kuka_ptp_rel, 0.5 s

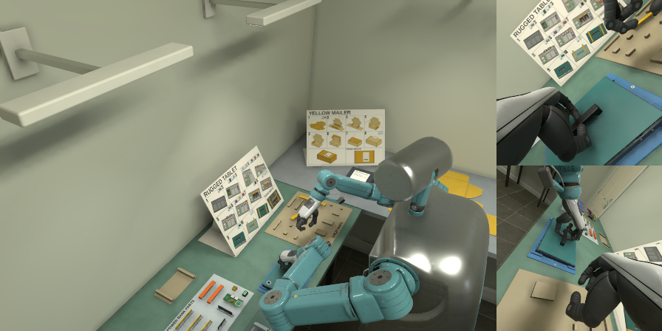R joints 37 40 -29 111 68 -79 -25, 460 -177 70, 0 0 -100, 42 91 0, 8, tips 18 30 106, 18 64 108, 7 43 74. L joints 67 21 -91 115 21 -94 92, 432 25 19, 2 0 -100, -100 1 -2, 2, tips 18 -34 106, 19 -58 108, 6 -45 63. Torso joints 292. Base. Camera 17 927 1145, 46 -70 -55, -84 -54 -2

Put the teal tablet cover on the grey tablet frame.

R: GRIP(8.4)
L: PTP_REL {A1 -0.17, A2 -0.01, A3 -0.08, A4 -0.13, A5 -0.19, A6 0.14, A7 0.02}
L: GRIP(8.1)
L: SET_thumb({thumb_x -0.5, thumb_y 9.4, thumb_z 2.8})
L: SET_index({index_x -1.0, index_y -9.3, index_z 2.6})
